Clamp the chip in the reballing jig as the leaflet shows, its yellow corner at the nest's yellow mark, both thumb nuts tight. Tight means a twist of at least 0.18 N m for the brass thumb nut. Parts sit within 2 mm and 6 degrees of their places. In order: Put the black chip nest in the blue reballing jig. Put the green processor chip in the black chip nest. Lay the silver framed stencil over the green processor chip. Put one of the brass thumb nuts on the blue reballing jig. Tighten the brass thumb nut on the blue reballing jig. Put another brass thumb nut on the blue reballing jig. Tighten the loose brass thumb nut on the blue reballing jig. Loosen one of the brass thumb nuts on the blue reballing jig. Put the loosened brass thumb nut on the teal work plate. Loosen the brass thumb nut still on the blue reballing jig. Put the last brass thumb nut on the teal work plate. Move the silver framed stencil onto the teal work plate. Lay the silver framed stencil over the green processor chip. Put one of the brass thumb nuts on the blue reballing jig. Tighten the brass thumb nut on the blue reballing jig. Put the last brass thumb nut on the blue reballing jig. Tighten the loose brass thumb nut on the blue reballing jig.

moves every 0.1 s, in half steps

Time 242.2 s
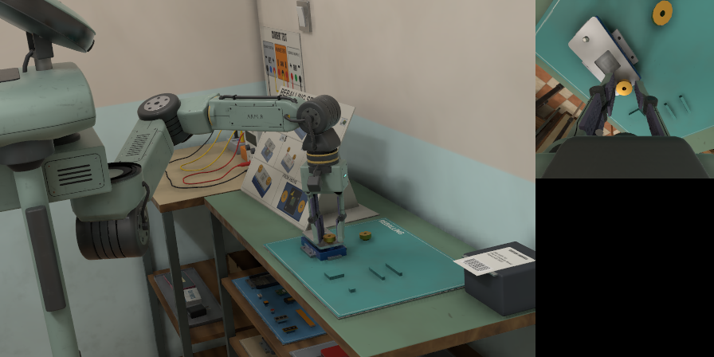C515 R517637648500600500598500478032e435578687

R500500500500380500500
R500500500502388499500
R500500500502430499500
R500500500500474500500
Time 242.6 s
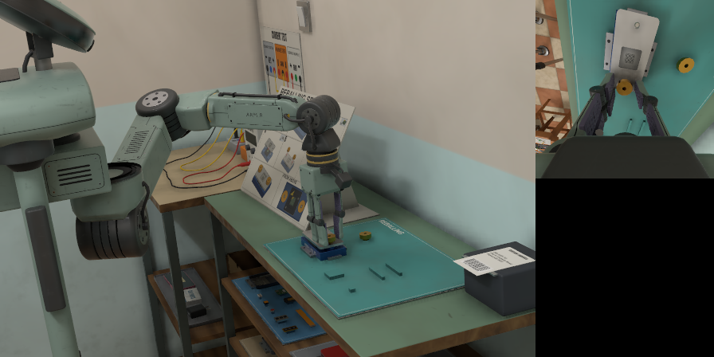C515 R517637648500600501587500550032e435575686

hold
hold
R500500500499500498488
hold
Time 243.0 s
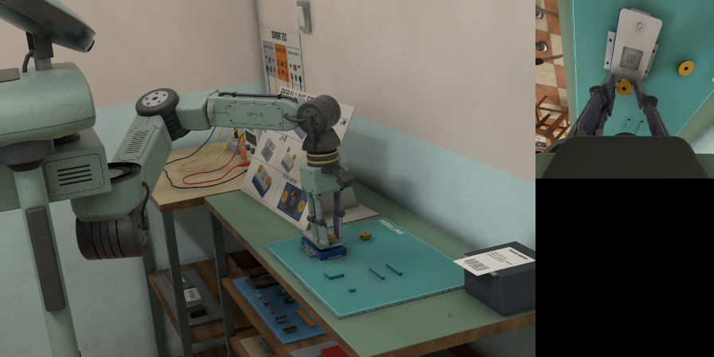C515 R517637648500600500586500551031e435575687

R500500500500500500500
hold
R500500500500508500500
R500500500500550500500e503514505
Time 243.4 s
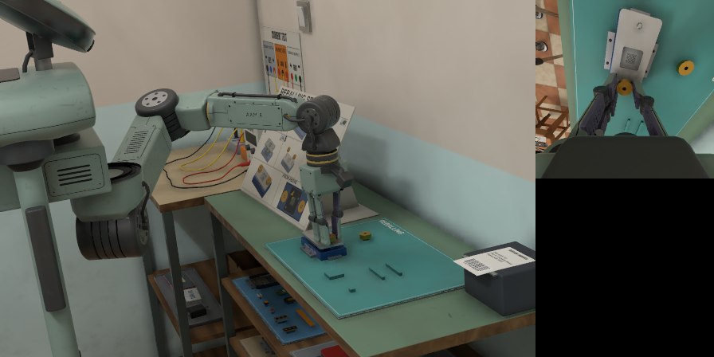C515 R517637648500600500586500551024e435576687

R500500500500596500500
R500500500500618500500e509538511
R500500500500618500500
R502500499500620500500e510536508
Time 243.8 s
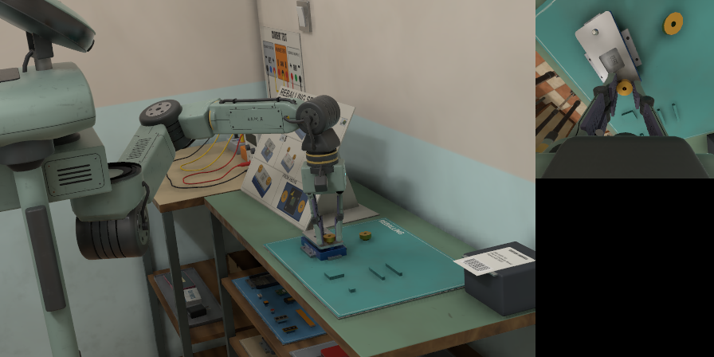C515 R517637648500600500597500474024e436583689

R502500499501620502500
R500500500500620500500e510534506
R500500500500622500500
R500500500500622500500e511530503
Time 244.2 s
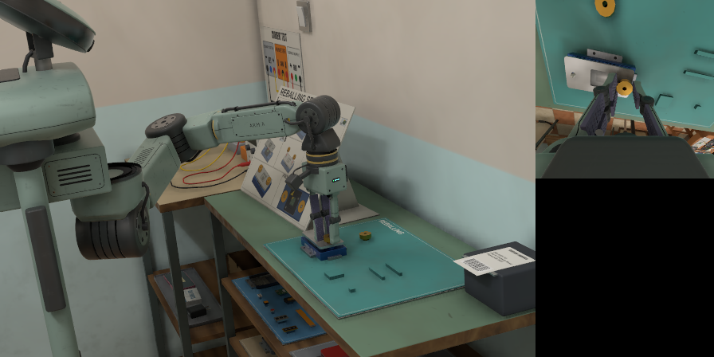C515 R517637648500600500550500413024e438591690

R499500498500618500500e503498498
R499500498500618500500e499490498
R499500498500622500500e503508501
R500500500500620500500e499494498
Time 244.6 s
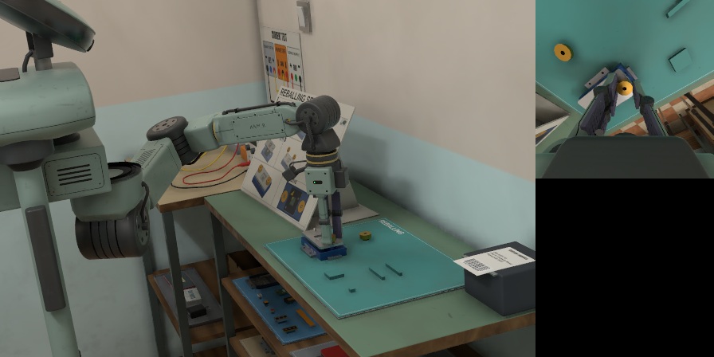C515 R517637648500600500454500411024e438592691

R500500500500620500500e499492498
R500500500500618500500e503506501
R500500500500622500500e497492499
R500500500500620500500
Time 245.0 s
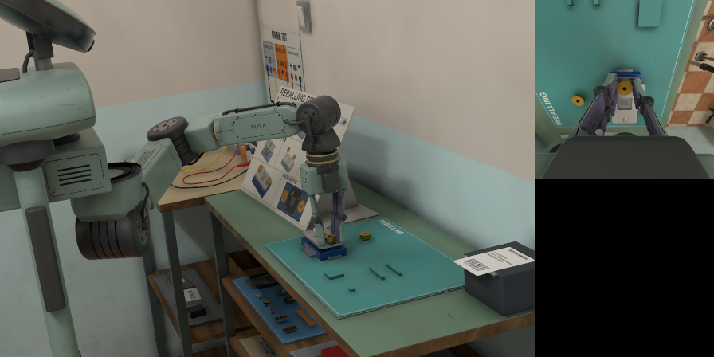C515 R516637648500600500402500481024e438591690

R500500500500620500500e504516502
R500500500500618500500e497494499
R500500500500622500500e497492499
R500500500500620500500e503508501
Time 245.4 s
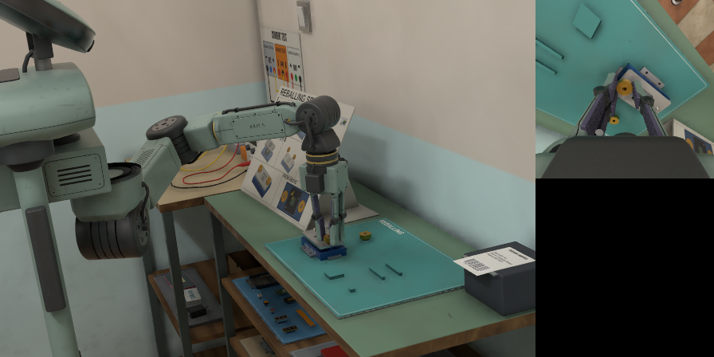C515 R516637648500600500423500564024e438591690

R500500500500620500500e497494499
R500500500500620500500e497494499
R500500500500616500510
R500500500500572500508
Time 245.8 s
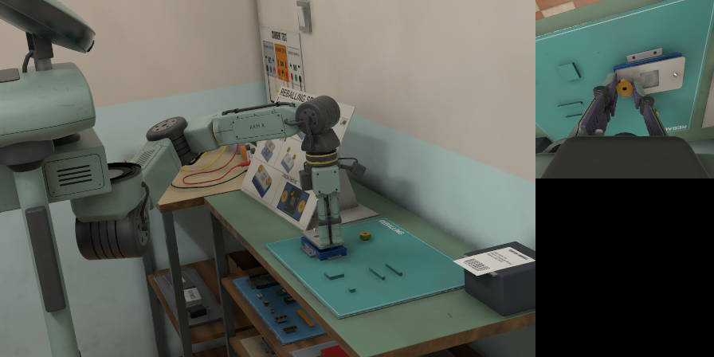C515 R516637648500600500490500600024e438593691

R500500500500526500500
hold
R500500500500492500500
R500502500500450500500e496482498
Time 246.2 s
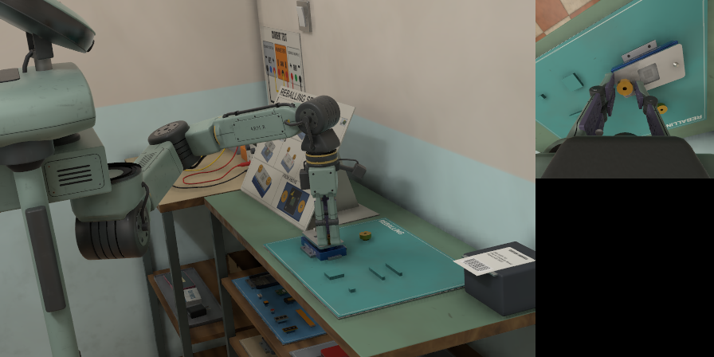C515 R516637648500600500509500600032e439594691

R500500500500406500500
R500498500500384500500e492468495
R500500500500380500500e490464494
R500500500500382500500
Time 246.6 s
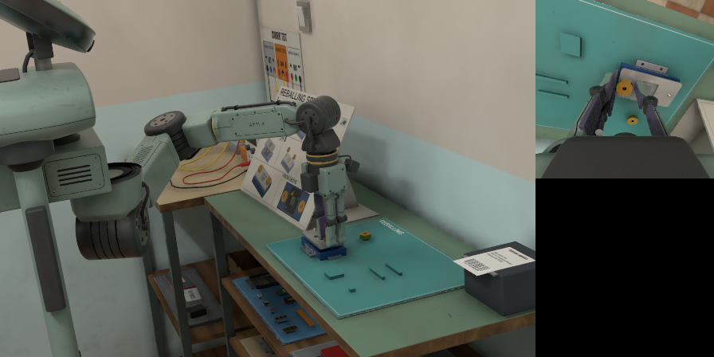C515 R516637648500600500437500578032e437587690

R499500498500380500500e490462492
R500500500499380498500
R500500500499382498500e491462489
R500500500500382500500e497482495
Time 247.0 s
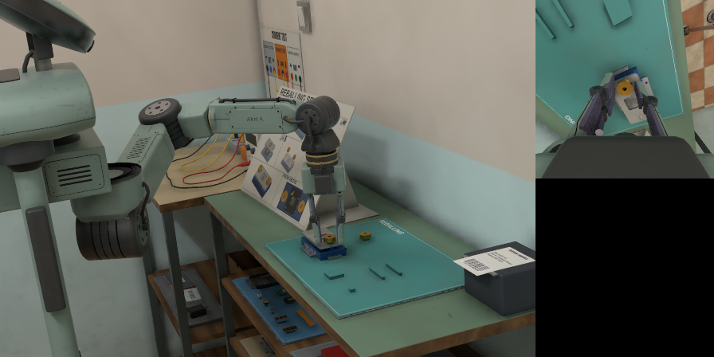C515 R516637648500600500400500500032e435580688

R500498500500382500500
R502500499500382500500e501504502
R500500500500382500500e501506502
R502500499500380500500
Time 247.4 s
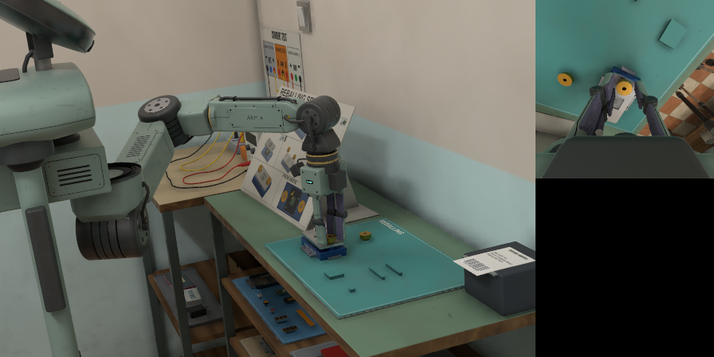C515 R516637648500600500428500431032e436579688

R501500502500380500500e501504502
R500500500500380500500
R500502500499380498500e499506503
R500500500502378499500
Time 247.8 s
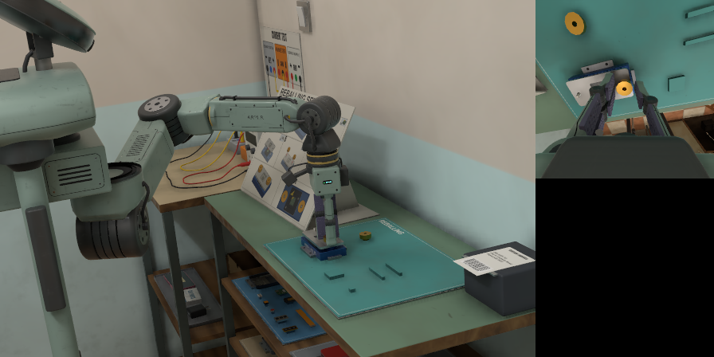C515 R517637648500600500518500402032e435579688

R501500502500378500500e500502500
R501500502500380500500e500502500
R500500500500382500500e497496499
R500500500500380500500e498500501
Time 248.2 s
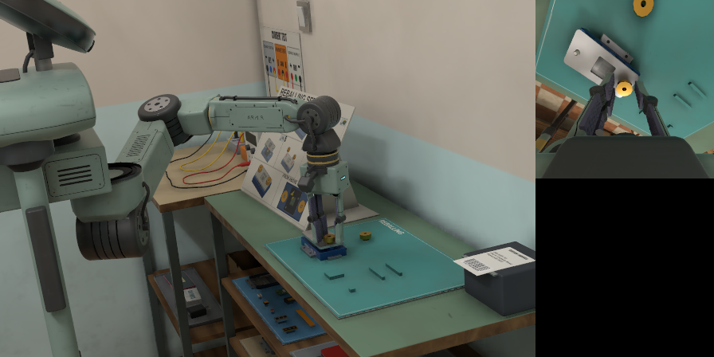C515 R517637648500600500588500453032e435578687

R500500500500380500500
R500500500500382500500e499506503
R498498501502392499500
R500500500500430500500
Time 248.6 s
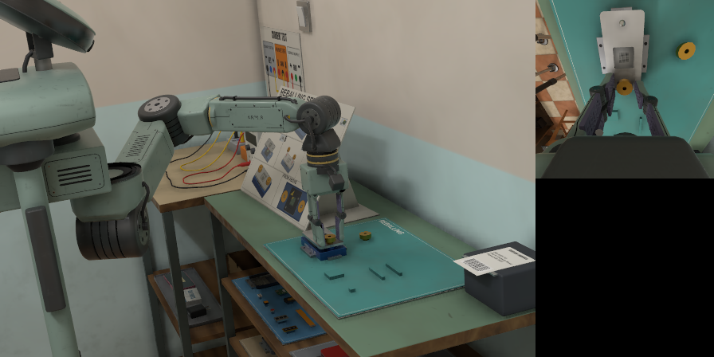C515 R517637648500600500593500536032e435578687

R500500500500472500500
hold
hold
R500500500500502500482
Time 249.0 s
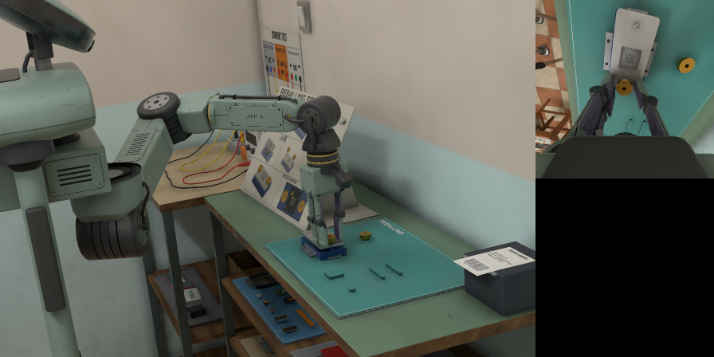C515 R517637648500600500588500547032e435577687

hold
hold
hold
hold
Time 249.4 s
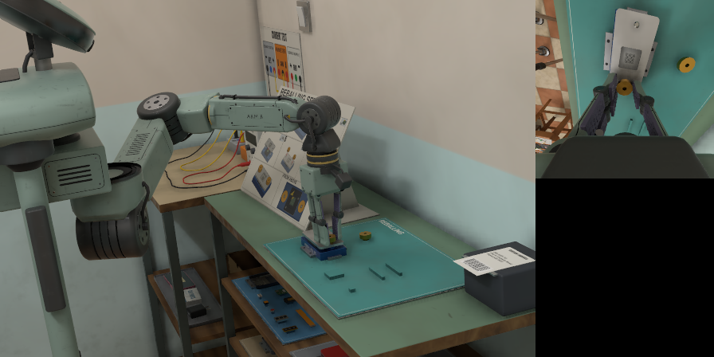C515 R517637648500600500588500547024e435577687

hold
R500500500500506500500
R500500500500546500500
R500500500500590500500
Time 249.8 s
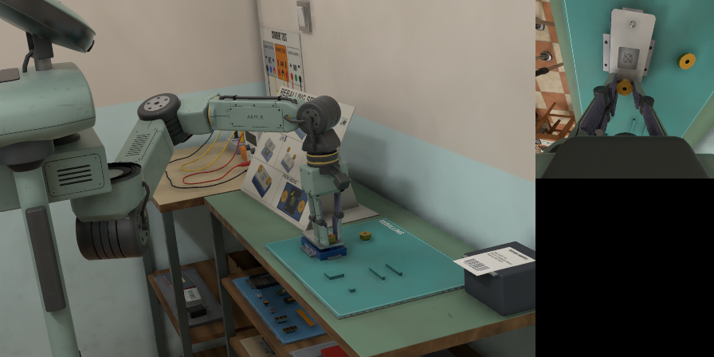C515 R517637648500600500594500534024e436579688

R500500500500610500500e506538510
R500500500500614500500
R500500500500612500500e507532508
R500500500498612501500
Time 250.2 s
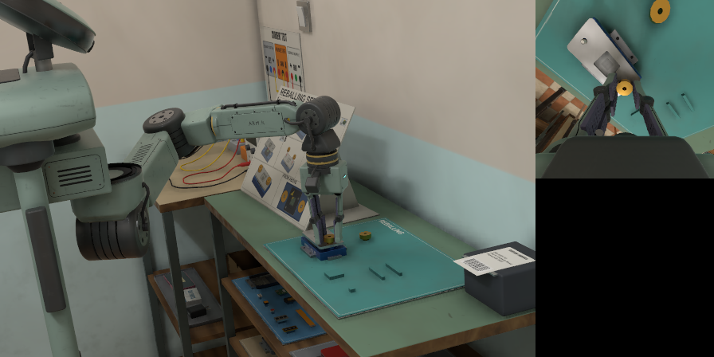C515 R517637648500600501593500463024e437587690

R502500499500612500500e508528505
R502500499500612500500
R500500500500612500500e502500499
R500500500500612500500e499492498
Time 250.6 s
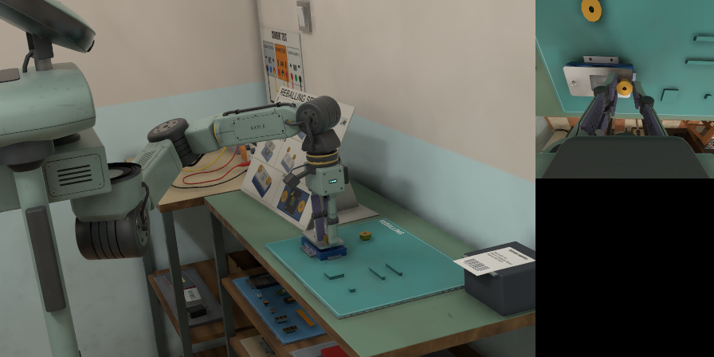C515 R517637648500600500524500403024e438591691

R500500500500614500500e503508501
R500500500500614500500e502500499
R500500500500614500500e499490498
R500500500500614500500e500500500
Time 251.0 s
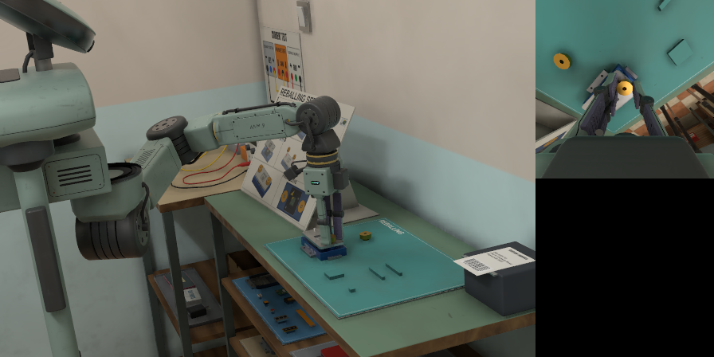C515 R517637648500600500443500418024e438591690

R500500500500612500500e498502501
R500500500500614500500e499492498
R500500500500612500500
R500500500500614500500e503508501
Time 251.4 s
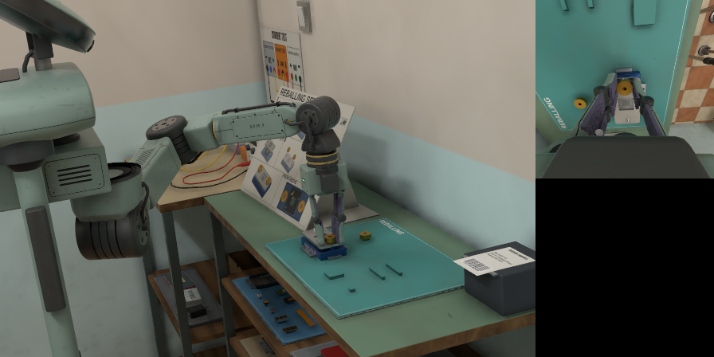C515 R516637648500600500401500487024e438592691

R500500500500614500500e499492498
R500500500500614500500e496494500
R500500500500604500500
R500500500500592500500e500500500
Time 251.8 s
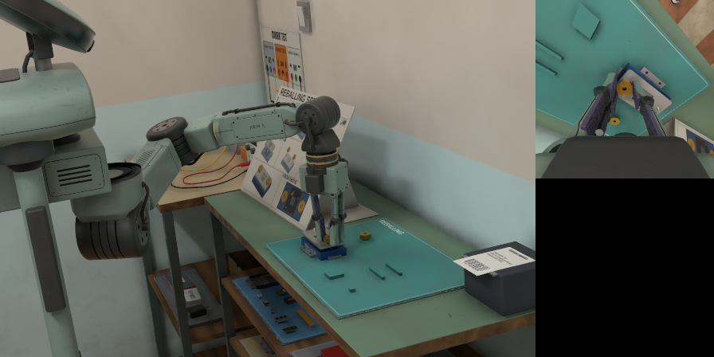C515 R516637648500600500417500556024e438593691

R500500500500576500500e496482498
R500500500500568500500
R500500500500562500500e503508501
R500500500500554500500
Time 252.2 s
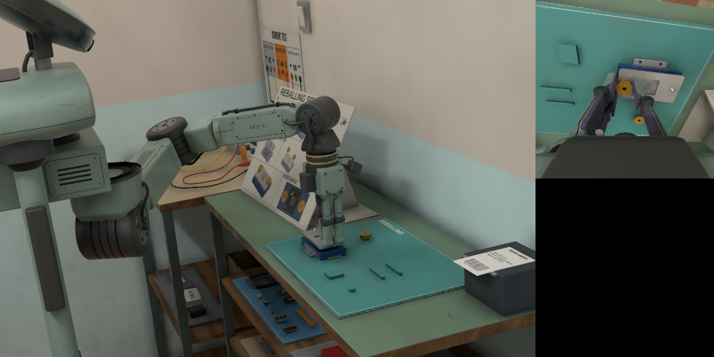C515 R516637648500600500459500591024e438592691

R500500500500544500500
R500500500500536500500
R500500500500522500500
hold
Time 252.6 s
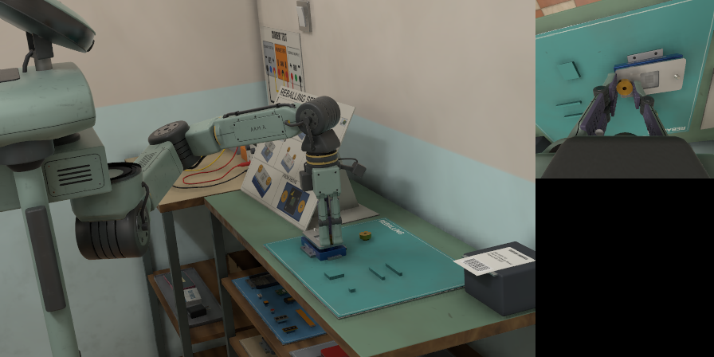C515 R516637648500600500489500599024e439594691

hold
R500500500500520500500e500500500
R500500500500536500500
R500500500500528500500
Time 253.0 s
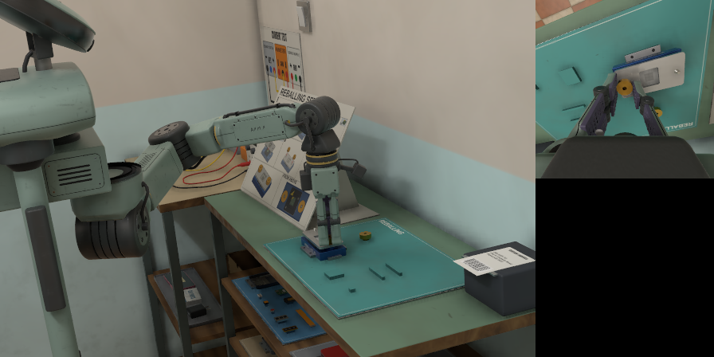C515 R516637648500600500498500600024e439595691

hold
hold
R500500500500502500511
hold
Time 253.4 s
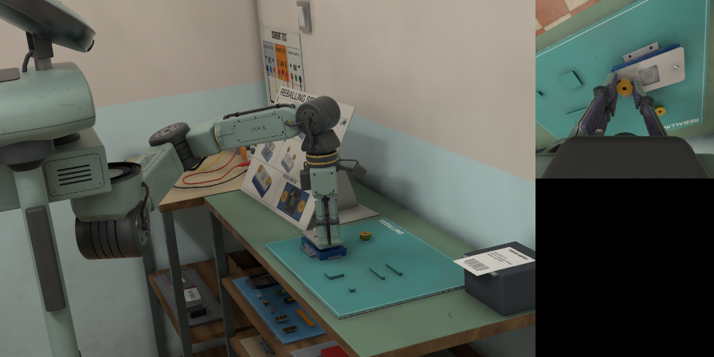C515 R516637648500600500506500600024e439595691

hold
hold
hold
hold
R500494500
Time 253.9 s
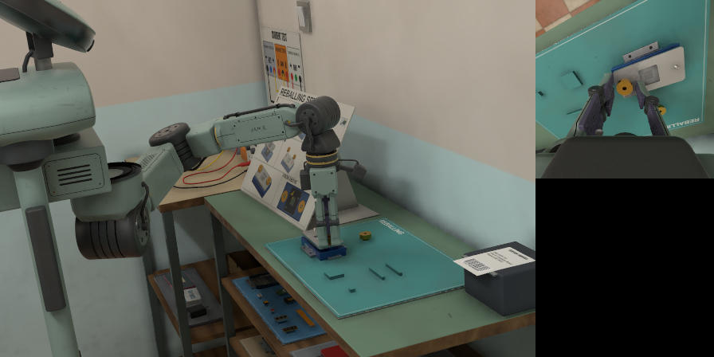C515 R516637648500600500507500600035e439595691

R500486500
R500478500
R500474500501498497505
R505470504508486482500e475476501
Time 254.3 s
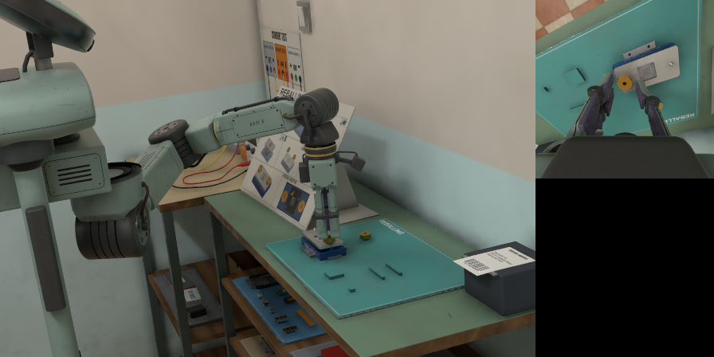C515 R517632648503600501505499600039e439593691

R511470510514472464500
R515474514515454442500
R522480517511440428500
R526484520500428421500
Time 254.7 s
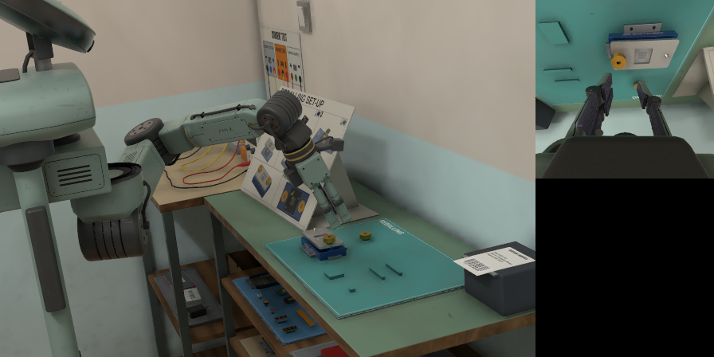C515 R521627652542589519466496594040e426592693

R527488521486424425500
R527494526467422441500
R527498526451420452500
R530504527440418459500
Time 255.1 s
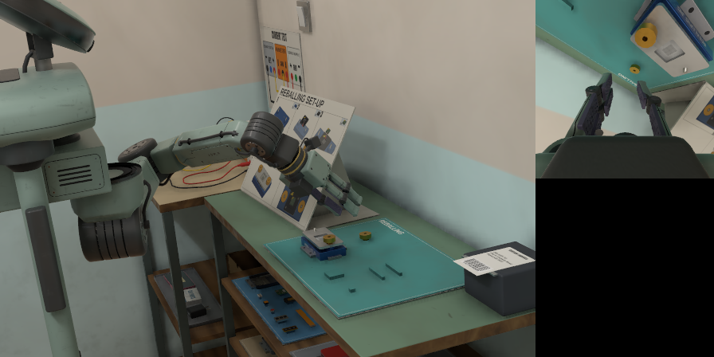C515 R526626656561574528430534562040e420603694

R530508527436418463500
R527510526435420469500e528554497
R526512524434418474500
R524518525432418492500
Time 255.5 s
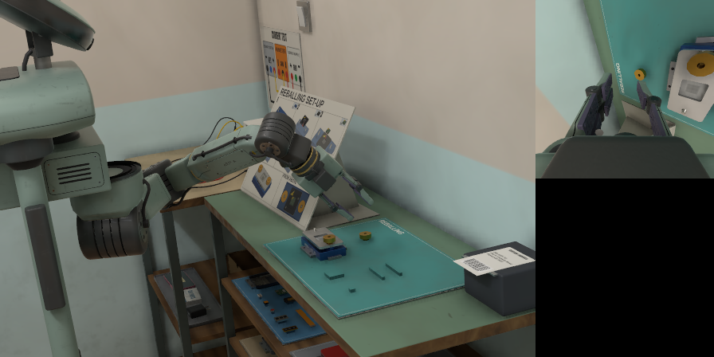C515 R532628662560574530425565491040e427615694

R522524522431420513500e574508488
R519526517436428533500
R514524512442432546500
R511524510452442552500
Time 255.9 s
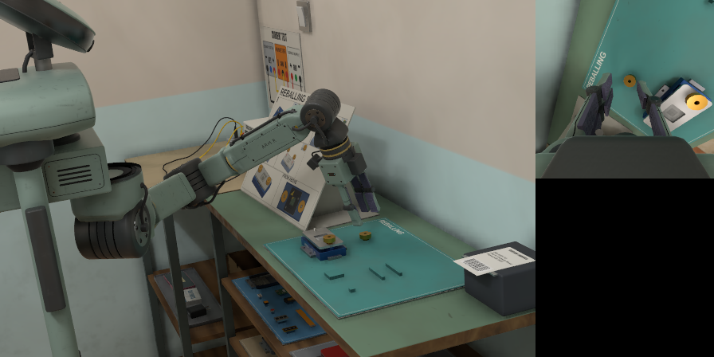C515 R536634666523597512442523422040e445616690

R507524508466456548500e537372487
R503522505480472533500e499340494
R496512509491482517500e499408491
R499514503e501482495
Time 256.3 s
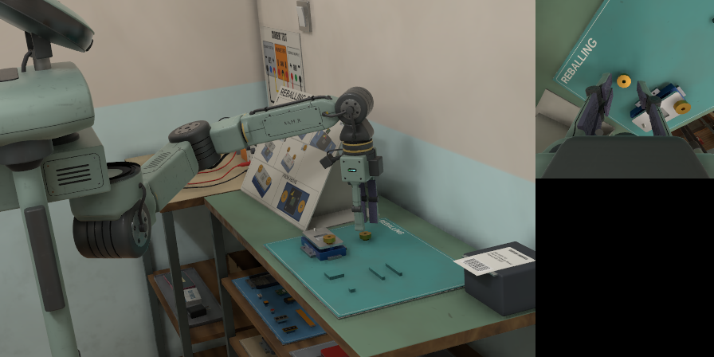C515 R537638667500600500455500411040e450594687

R502504503498500501500
hold
R500500500
hold
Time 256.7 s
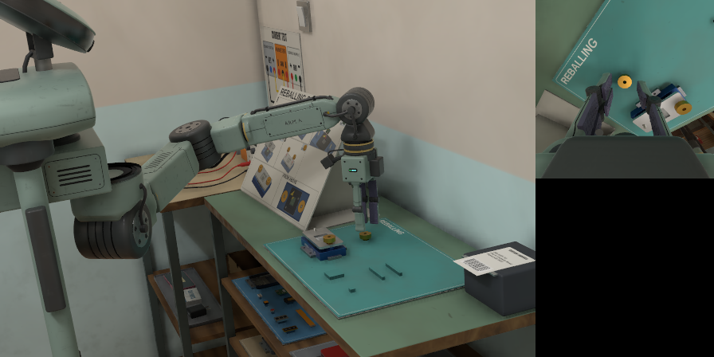C515 R537638667500600500455500411040e450594687

hold
hold
R500510500
R500522500500498500500
R498526501
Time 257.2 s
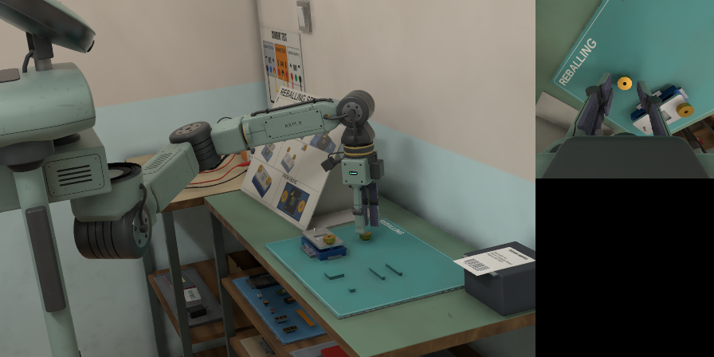C515 R537640667500600500455500411040e450595687

R500522500
R500516500
R500510500
hold
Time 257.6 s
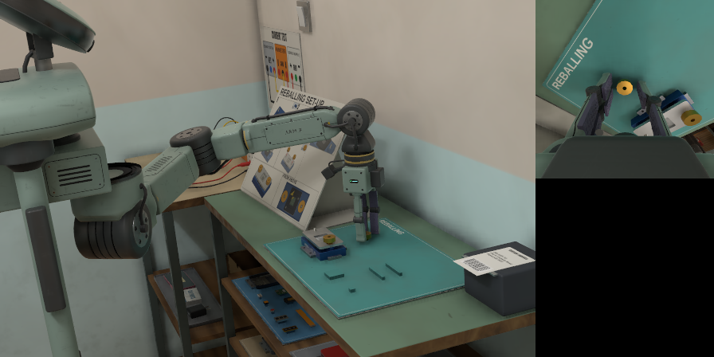C515 R537644667500600500456500410040e450597688

hold
R500500500500500500480
hold
hold
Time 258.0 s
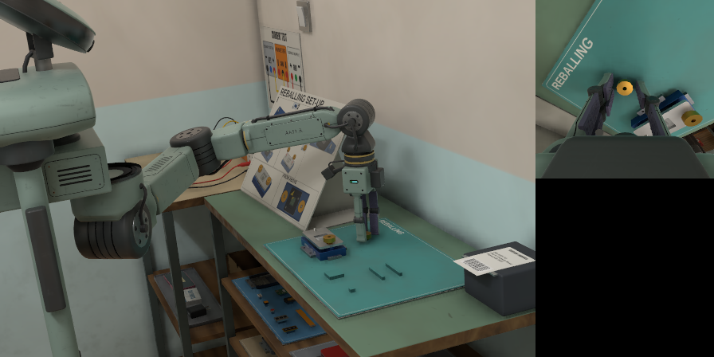C515 R537644667500600500456500410033e450597688

hold
hold
hold
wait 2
R500494500
